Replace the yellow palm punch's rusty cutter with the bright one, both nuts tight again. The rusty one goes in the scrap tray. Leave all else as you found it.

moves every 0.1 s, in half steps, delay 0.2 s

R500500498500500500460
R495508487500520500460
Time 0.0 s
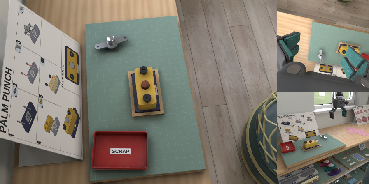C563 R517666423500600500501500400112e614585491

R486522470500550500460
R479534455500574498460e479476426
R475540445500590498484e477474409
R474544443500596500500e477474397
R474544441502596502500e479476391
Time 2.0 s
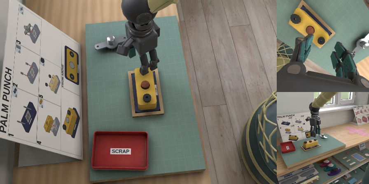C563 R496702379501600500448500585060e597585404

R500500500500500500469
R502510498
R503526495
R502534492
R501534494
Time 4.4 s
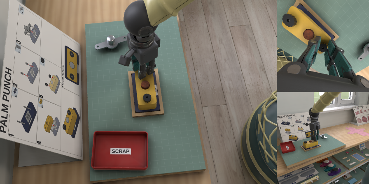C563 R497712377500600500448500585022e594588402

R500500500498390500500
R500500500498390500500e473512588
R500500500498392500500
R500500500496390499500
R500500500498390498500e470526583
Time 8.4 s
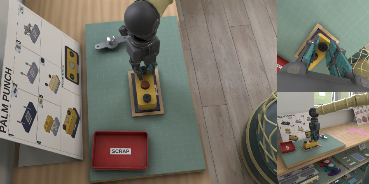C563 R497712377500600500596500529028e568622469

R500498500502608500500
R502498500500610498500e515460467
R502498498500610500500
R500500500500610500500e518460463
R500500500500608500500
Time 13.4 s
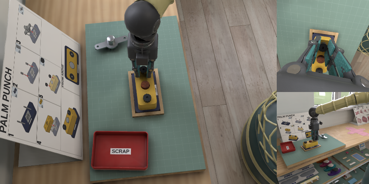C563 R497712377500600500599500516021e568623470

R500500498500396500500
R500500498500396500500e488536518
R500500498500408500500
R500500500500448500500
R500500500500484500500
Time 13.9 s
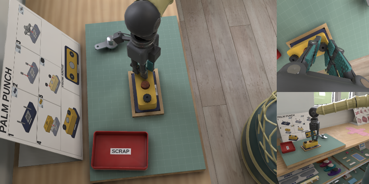C563 R497712377500600500550500587021e565631474

hold
hold
R500500498500500500510
R500500498500500500506
hold
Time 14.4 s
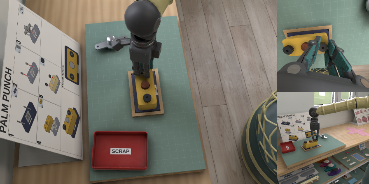C563 R497712377500600500528500596021e564632475

R502500500
R502500500500514500500
R500500500500554500500e503490495
R500500498500588500500
R500500500500602500500e510470484
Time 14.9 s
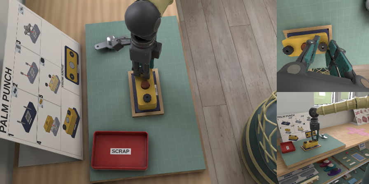C563 R497712377500600500532500595027e565632475

R500498500500604500500
R500498498500604500500e511466480
R500498498500604500500
R500500500500606500500e513462476
R500500500500608500500
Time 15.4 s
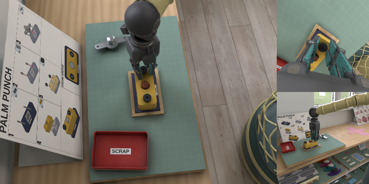C563 R497712377500600500595500531027e567624470

R500498500500610500500e514462472
R500498500500610500500
R502500500500610500500e516460465
R500498498500610500500
R500498498500608500500e520460455
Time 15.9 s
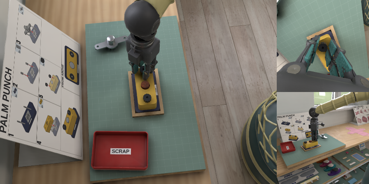C563 R497713377500600500575500434027e571613463

R500498500500608498500
R500500500500610498500e521460449
R500498500502610500500
R502500498502608500500e523462442
R500498498500608500500
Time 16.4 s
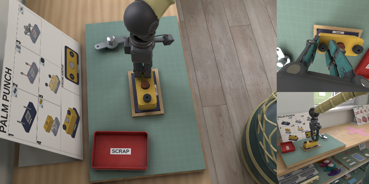C563 R497713377500600500470500404027e578600446

R500500500500610500500e526470438
R500500500502610500500
R500498500502608500500e526474428
R500498500500608500500
R500500500500610500500e526482426
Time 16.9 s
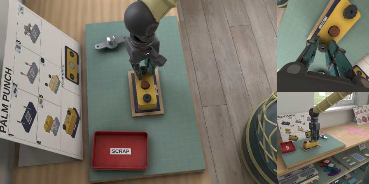C563 R497713377500600500405500468027e584593432

R502500500502610500500
R500498498502608500500e525490422
R500498498500604500500
R498500500500568500500
hold
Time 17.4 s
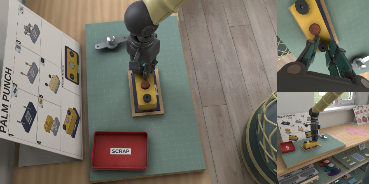C563 R497712377500600500425500566027e591588412

hold
R502500502500500500490
hold
hold
hold
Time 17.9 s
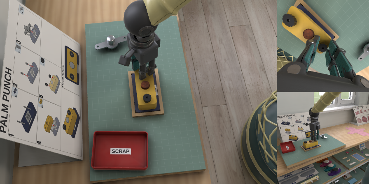C563 R497712377500600500448500585027e593588405

hold
hold
hold
hold
R500500498500494500500
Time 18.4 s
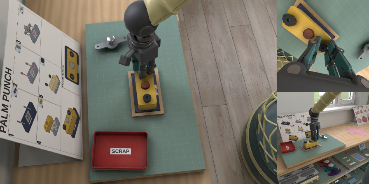C563 R497712377500600500448500585022e593588405

R500500498500458500500
R500500498500414500500e480502565
R500500500498394500500
R500500500498390500500
R500500498498390500500e473516586
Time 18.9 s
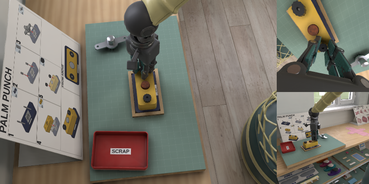C563 R497712377500600501417500556022e591588412

R500500498498390500500
R500500500496390499500
R500500498497392497500e470530581
R500500498498392498500
R500500498498390500500e472538572
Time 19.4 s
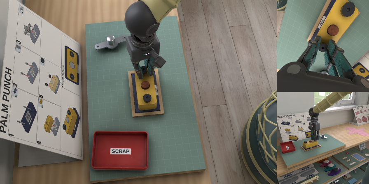C563 R497712377500600501416500446022e582594436

R500500498498390500500
R500500500498390500500e474542564
R500500498498392500500
R500500498498392500500e476546554
R500500498498390500500
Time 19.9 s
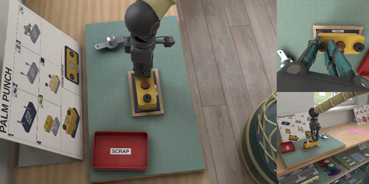C563 R497712377499600501494501400022e577602450

R500500498498390498500e478546546
R500500498500390498500
R500500498498390500500e481546539
R502500498498390500500
R500500500498392500500e485544533
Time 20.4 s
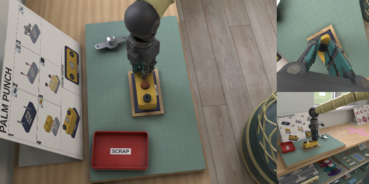C563 R497712377500600501583501445022e571613463

R500500498500394500500
R500500498498394500500e484542525
R500500498498396498500
R500500500500396498500e487538520
R502500498500396500500
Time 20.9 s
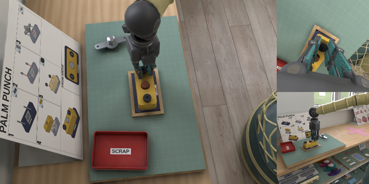C563 R497712377500600500591500542022e567624471

R502500498500396500500e490536516
R502500498500422500500
R500500500500466500500
hold
hold
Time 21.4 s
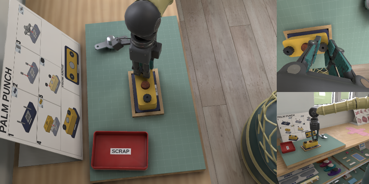C563 R497712377500600500528500596022e564633475

hold
R500500500500500500510
R500500500500500500506
hold
hold
hold
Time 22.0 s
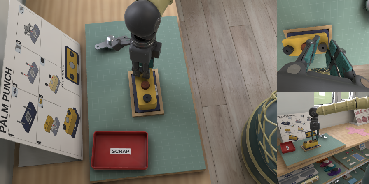C563 R497712377500600500528500596028e564633475

R500500498500528500500
R500500498500570500500e504482491
R500498498500596500500
R502498500500604500500e509468486
R500500500500604500500
R500500500500604500500
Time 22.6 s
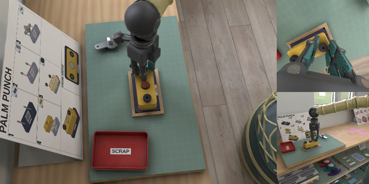C563 R497712377500600500567500574028e565630473

R500500498500606500500e513464478
R500498498500608500500
R500498500500608500500e514464474
R500498500500608500500
R502498500500610500500e515460467
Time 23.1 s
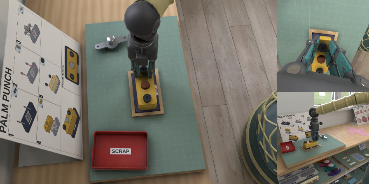C563 R497713377500600500596500473028e569618466

R500498500500610500500
R500500500500610500500e517460461
R500500498500608500500
R500500500500608498500e521460451
R500498500502610498500e521462449
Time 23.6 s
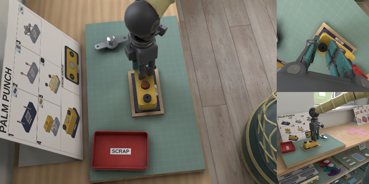C563 R497712377500600500534500406028e573608458

R500498500502610500500
R500498498500608500500e525462442
R500498498500608500500
R500500500502610500500e524468436
R500500500502610500500
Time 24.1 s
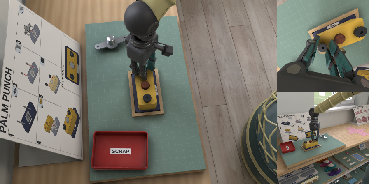C563 R497712377500600500428500430028e581596440

R500498500500608500500
R502498500500608500500e526478428
R500498500502608500500
R500500500502610500500e525488422
R500500498500610500500
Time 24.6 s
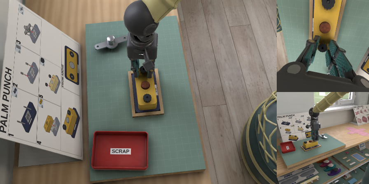C563 R497712377500600500401500517028e587590424

R500500500500592500500
R500500500502548500500
hold
R502500502500500500500
R500500500500500500490
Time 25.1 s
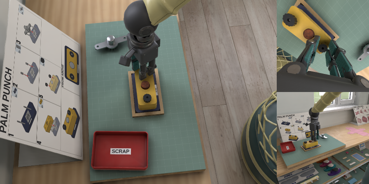C563 R497712377500600500447500585028e592588406

hold
hold
hold
R500500500500482500500
R500500500500440500500e485502552
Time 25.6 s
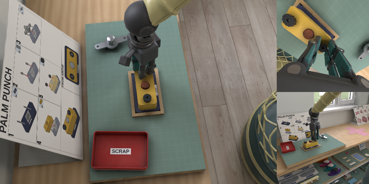C563 R497712377500600500448500585022e592588406

R500500500498404500500
R500500500498390500500
R500500498498390500500e471514584
R500500498498390500500
R500500500498390500500e472524582
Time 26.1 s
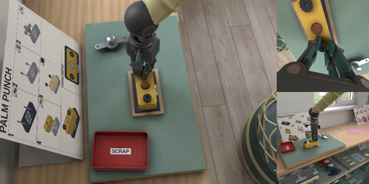C563 R497712377500600501408499539021e589589418

R500500498498390500500
R500500498498390498500e471534578
R500500498498390498500
R500500498498392498500
R500500498498392500500e473542566
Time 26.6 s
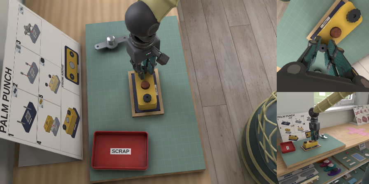C563 R497712377499600501420500439021e581595439

R500500498498390500500
R500500500498390498500e475546556
R500500498498390498500
R500500498498390500500e478546546
R500500498498392500500
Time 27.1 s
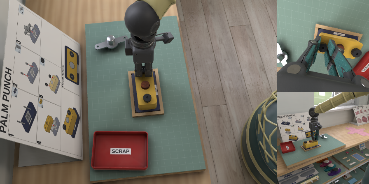C563 R497712377500600501513501401021e575606455

R500500498498392500500e481546541
R500500498498390500500
R500500498498390500500e483544533
R502500498498392500500
R500500498498394500500e486540526
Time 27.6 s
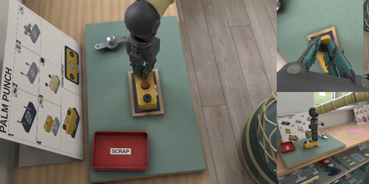C563 R497712377500600500592500461021e570618466

R500500498500394500500
R500500498500396500500e487540522
R502500498500396500500
R502500498500396498500e488536516
R502500498500402498500
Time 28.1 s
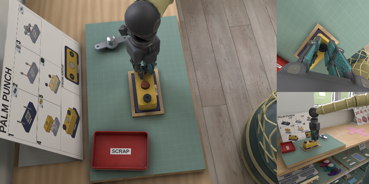C563 R497712377499600500582500558021e566628473

R500500498498440498500
hold
R500500498500498500500
hold
R500500500500500500510
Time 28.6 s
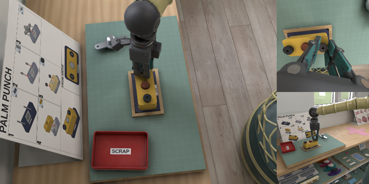C563 R497712377500600500528500596021e564634475

R500500500500500500506
hold
hold
R502500498500506500500
R502500498500544500500e503490497
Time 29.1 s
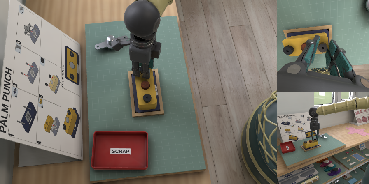C563 R497712377500600500528500596027e564634475

R500500500500584500500
R500498500500602500500e509470486
R500498500500604500500
R500500500500604500500e510468482
R500498498500604500500
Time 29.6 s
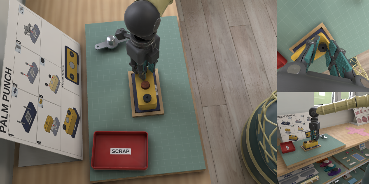C563 R497712377500600500579500561027e565629473

R500498498500606500500e511466478
R500498500502608500500
R500500500502608500500e514462472
R500498498500608500500
R500498500500610500500e517460469
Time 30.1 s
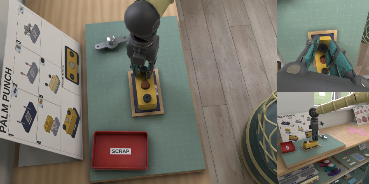C563 R497713377500600500594500465027e569619467

R500498500500610500500
R500500498500610500500e519458461
R500500498500610500500
R500500500500608500500e521460451
R500498500500608500500
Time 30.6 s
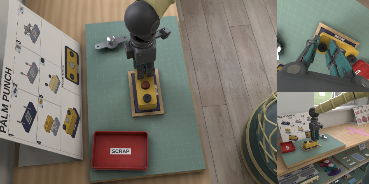C563 R497713377500600500516500401027e573608458

R500498500500610500500e522462445
R502498500502610500500
R502500500502608498500e524466438
R500498498500608500500
R500500500500610500500e525472434
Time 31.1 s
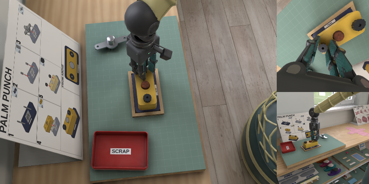C563 R497712377500600500417500445027e581596439

R500498500500610500500
R500500500500610500500e526480426
R500500500502608500500
R500498500502608500500e525488422
R500498498502608500500
